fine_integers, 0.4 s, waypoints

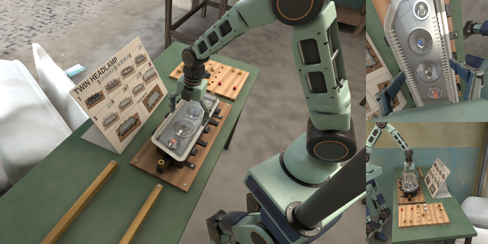R 431 171 96, 0 1 -100, -83 -55 0, 128. Base. Camera -92 542 765, 56 -37 -74, -49 -87 6
43107,17140,9589,-27643,14813,22,12763,0,0,0

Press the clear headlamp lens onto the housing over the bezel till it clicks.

43125,17068,8261,-27710,14693,20,11298,-5,42,0
